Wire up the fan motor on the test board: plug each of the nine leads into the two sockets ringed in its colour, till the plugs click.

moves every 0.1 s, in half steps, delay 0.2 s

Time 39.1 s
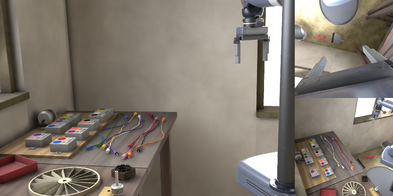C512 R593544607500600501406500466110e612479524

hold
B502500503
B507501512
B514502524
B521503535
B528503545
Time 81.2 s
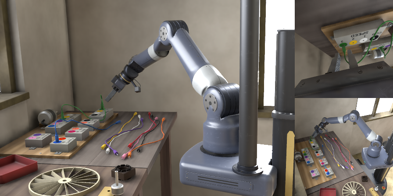C512 R443592694435575512488505401024e522514621

R525468484515482469500
R522472477515482469500
R516478471515482469500
R513482466515482469500
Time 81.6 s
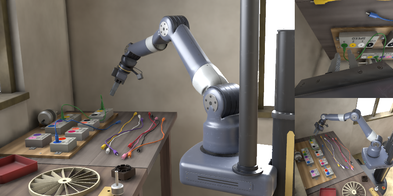C512 R449585691454588514505519402024e522508615

R510488460515484469500
R507490458515484469500
R505494459513482470500
R503496460513482470500
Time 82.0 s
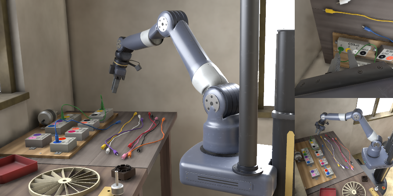C512 R452582685471594519521526406024e520505610

R502498458515482469500
R503500460515484469500
R503506460515484469500
R501510461515482469500
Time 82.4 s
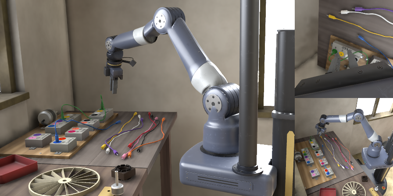C512 R452581676490596528540529413024e516502603

R502514462513482470500
R502518467513482470500
R502522470513482470500
R502528474513484470500
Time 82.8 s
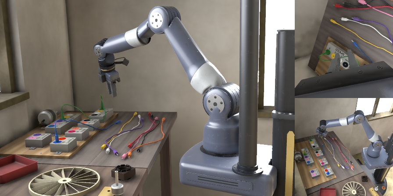C512 R452583667508592538558527423024e512502596

R501532477515484469500
R501532481515482469500
R500534484515482469500
R500536484515482469500
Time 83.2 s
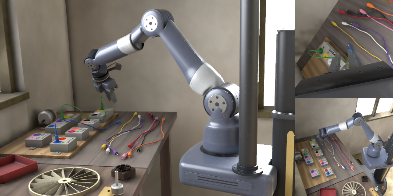C512 R452590661524582552574518436024e503506592

R500534484514484472500
R501536486513484474500
R500536487511486478500
R501530490508492485500
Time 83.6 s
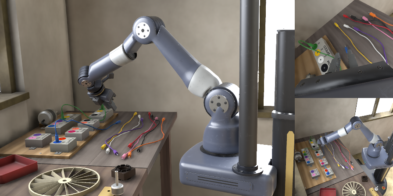C512 R452598657534569564585507448024e495512590

R502522492504496491500
R503512496
R502502499
R502500499
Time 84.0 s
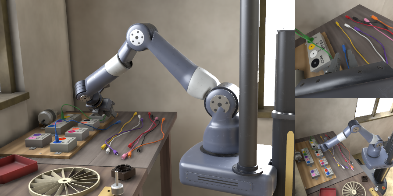C512 R452604655537562569588500453024e492516589

hold
hold
R507502508500500500497
R511508517500498500500
R516514530
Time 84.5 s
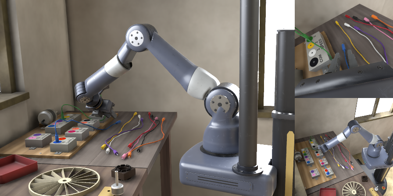C512 R452605656537562569588500453024e492516589

R521520539
R521524539500498500500
R517524532
R512520518
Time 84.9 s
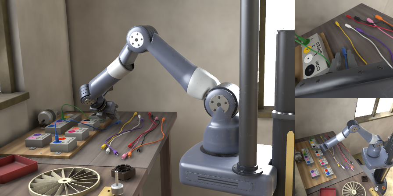C512 R456610663536562570589500454021e492518594

R507518508
R504512503
R503506501
R503502501
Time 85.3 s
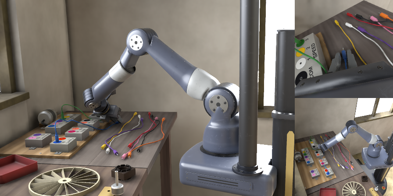C512 R457614666536562570589500455021e492520596

hold
hold
R500498500500500500479
hold
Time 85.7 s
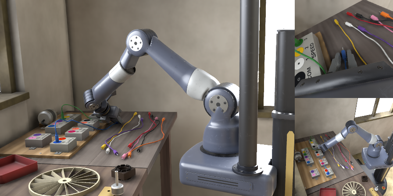C512 R457615666536562570589500455021e492521596

hold
hold
hold
hold
